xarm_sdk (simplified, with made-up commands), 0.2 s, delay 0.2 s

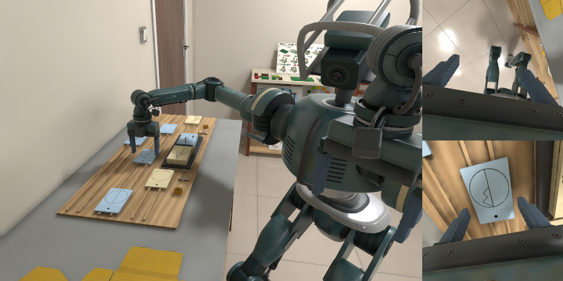R 330 -575 48, 1 1 -100, -68 74 0, 84. L 357 215 309, 0 0 -100, 0 -100 0, 110. Base. Camera 717 336 560, -55 -71 -43, -79 61 2
right.set_servo_cartesian([330.0, -574.5, 48.3, -179.8, 0.8, -137.5])
right.set_gripper_position(646)
left.set_servo_cartesian([357.1, 214.9, 308.8, 180.0, 0.0, 0.1])
left.set_gripper_position(850)
base.move(0.0, 0.0, 0.0)

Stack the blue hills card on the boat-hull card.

right.set_servo_cartesian([329.7, -574.7, 28.8, -179.8, 0.8, -137.5])
left.set_servo_cartesian([357.1, 214.8, 308.8, 180.0, 0.0, 0.1])
base.move(-0.1, -0.2, 0.0)
